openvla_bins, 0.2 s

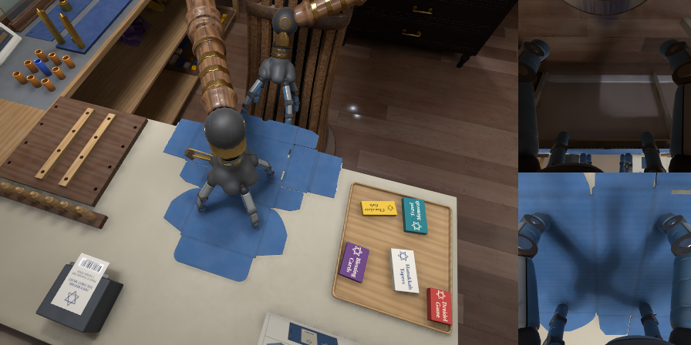R -61 50 810, 2 48 88, 88 -42 21, 195, tips 0 -109 179, 107 -1 180, -1 106 180, -110 -1 179. L 43 -225 1038, -13 84 53, 86 -17 48, 195, tips 0 110 179, 110 0 179, -1 -109 179, -110 0 179. Base. Camera 1555, -2 -48 -88

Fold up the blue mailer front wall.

128 127 126 128 128 128 254 128 128 128 129 129 128 128 130 128 128 128 129 127 123 118 129 128 128 255 128 128 128 128 128 128 128 128 128 128 128 128 128 128 128
